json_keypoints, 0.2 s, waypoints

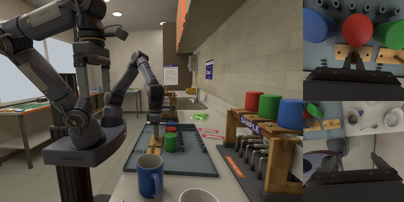R 260 -385 303, 0 0 -100, 0 -100 0, 110. L 394 -85 40, 0 0 -100, 1 -100 0, 13. Base. Camera 469 -768 341, -14 97 -18, 99 13 -3
{"right": {"points": [260.7, -385.4, 423.5, 260.4, -320.3, 303.5, 260.4, -450.3, 303.4]}, "left": {"points": [394.1, -84.2, 159.8, 394.2, -101.1, 39.9, 394.0, -68.1, 39.8]}, "base": [0.0, 0.0, 0.000]}

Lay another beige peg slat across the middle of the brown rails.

{"right": {"points": [260.6, -385.2, 423.4, 260.4, -320.3, 303.4, 260.4, -450.3, 303.5]}, "left": {"points": [394.2, -84.7, 167.0, 394.2, -95.0, 47.0, 394.1, -75.0, 47.0]}, "base": [0.0, 0.1, 0.000]}
